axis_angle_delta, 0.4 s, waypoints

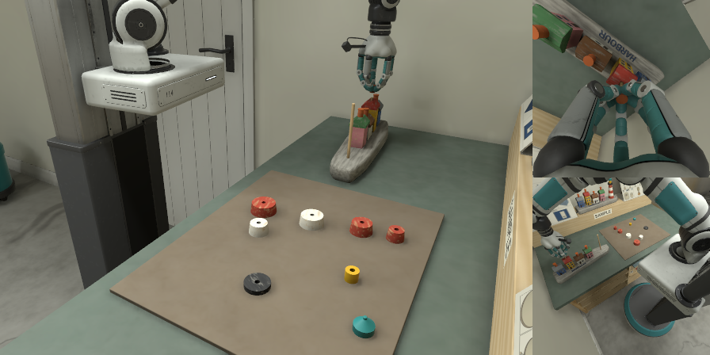R 542 451 998, 0 -1 -100, 32 95 -1, 9, tips 0 -11 145, 12 -4 146, 8 11 146, -7 10 146, -11 -3 146. Base. Camera 741 -794 1292, -36 82 -44, 91 41 1

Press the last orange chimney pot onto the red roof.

position: 0.1 0.0 -1.9; rotation: 0.55 0.41 0.72 0.7; gripper: 2.5; thumb: 0.0 2.5 -1.9; index: -3.5 1.2 -3.1; middle: -2.2 -3.0 -3.2; ring: 2.5 -2.8 -3.2; little: 3.5 1.0 -3.1
base: 0.0 0.0 0.0
